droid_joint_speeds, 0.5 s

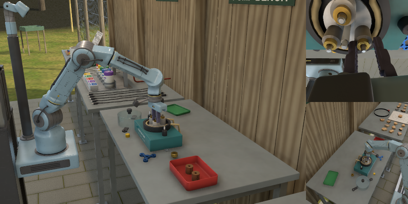R joints 44 33 31 91 -39 73 -43, 546 -219 115, -1 0 -100, 23 -97 0, 26. Torso joints 395. Base. Camera 103 -1548 671, 30 90 -32, 95 -32 -1

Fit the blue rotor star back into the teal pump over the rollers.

[0.07, -0.09, 0.02, -0.04, 0.01, 0.14, -0.20, 0.17, 0.000, 0.000, 0.000, 0.000]
